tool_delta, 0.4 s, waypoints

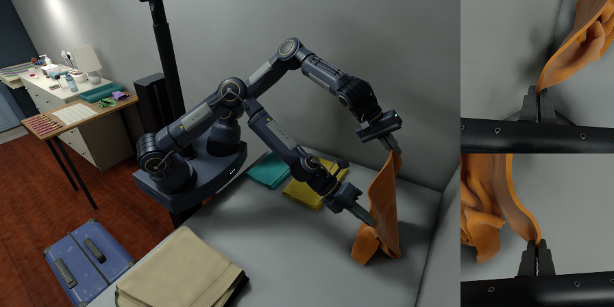R 342 582 456, 72 50 -49, 19 -81 -56, 3. L 471 474 625, 58 74 -34, -62 67 41, 3. Base. Camera 1600, -4 58 81, 100 8 0

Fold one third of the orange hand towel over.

R494547457511495489497 L510485468498501502498 B500500500
